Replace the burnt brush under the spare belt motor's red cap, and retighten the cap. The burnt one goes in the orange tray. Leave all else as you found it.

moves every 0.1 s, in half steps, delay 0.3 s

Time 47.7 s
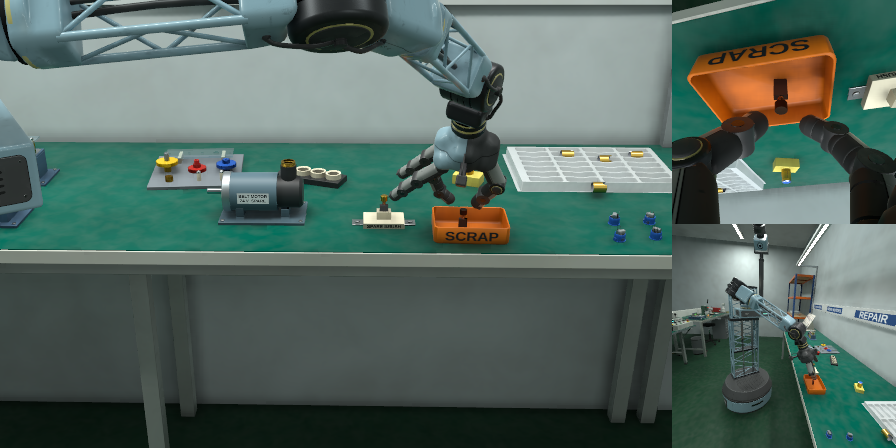C524 R558647610506591542404495526030t500472676i530624657m500525678r470622659e499535492

R407492534500480502500e496476509
R411506533499480502500e498494509
R421508530498482500500e499498513
R434508525500486500500e499496513
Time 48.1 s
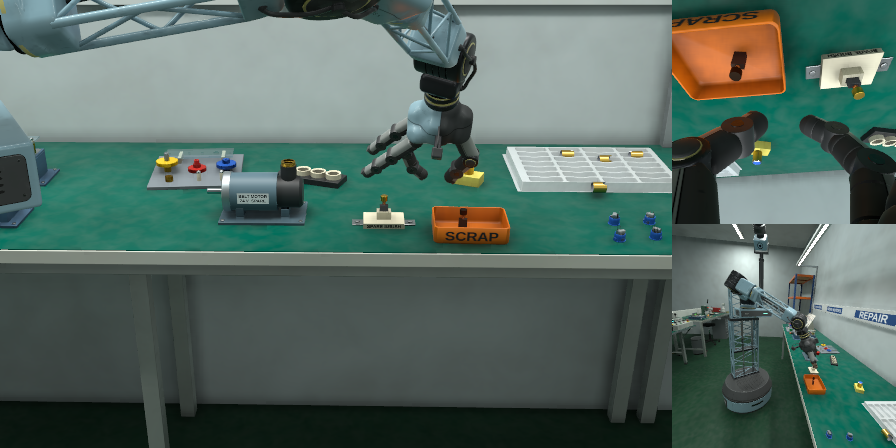C524 R541638616502591542401495515030t500472676i530624657m500525678r470624657e497524491

R449508519500490502500e499496511
R466508511500494502500e500500508
R477506508
R488502503500498500500
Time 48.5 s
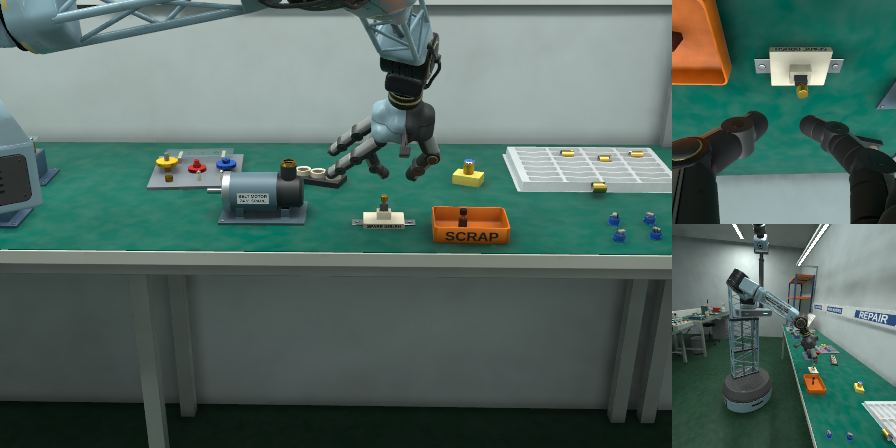C524 R526640621497591542400495505030t500472676i530624657m500525678r470624657e497523494

R496500501
hold
hold
R500508500t500503500m500497500
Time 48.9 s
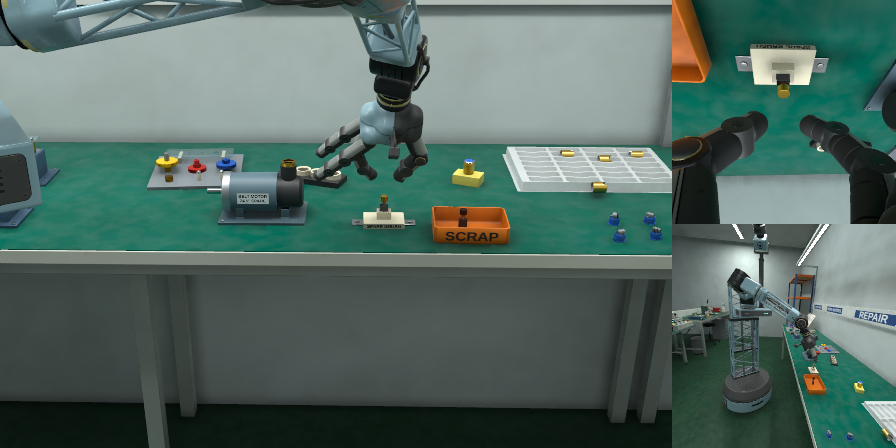C524 R523641622497591542400495503030t500472676i530624657m500525678r470624657e497523495

R498520500t500502500
R499532502t500507498i500497502m500490497r500496504
R497538503500502500500t500502500i500500499m500499500r500501500
R498538500t500504499i500499500m500496499r500499501
R498532500t500507498i500494505m500491497r500497503
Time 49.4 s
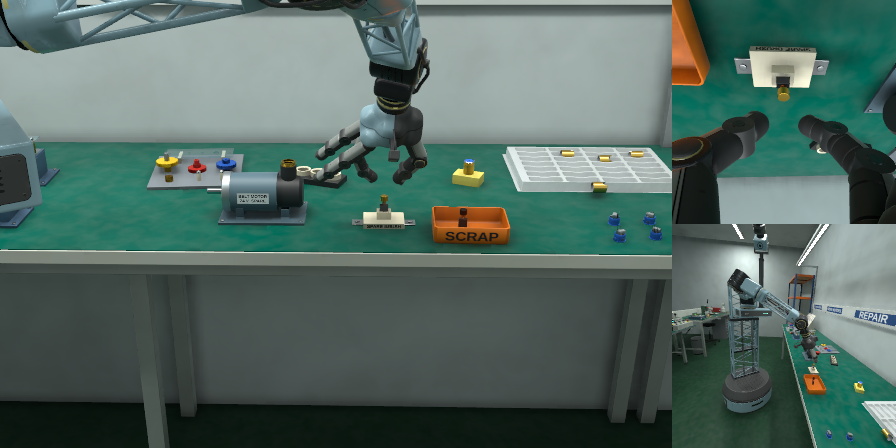C524 R522644622496591542400495503026t500474676i530624657m500523678r470624657e497525496

R500524500t500501501i500502499m500500501r500501499
R500516500t500502501m500500502
Rt500498501m500502502
Rt500506498i500498502m500490497r500498501
